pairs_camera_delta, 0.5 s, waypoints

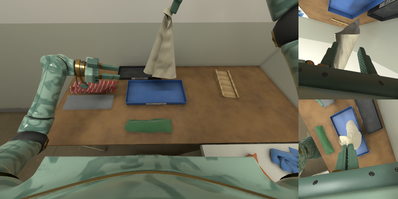R 77 -278 300, -32 46 83, 18 -83 53, 2. L -154 -125 465, 89 0 45, -26 -82 51, 45. Base. Head 0 58. Camera 545, 0 -53 -85

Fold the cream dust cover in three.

R: position x=+0 y=+0 z=+0 rotation rx=+0.1 ry=+0.0 rz=+0.0 grip=-1 | L: position x=+0 y=+0 z=+0 | base forward=+0 left=+0 turn_left=+0.0 | head pan=+0.1 tilt=+0.0
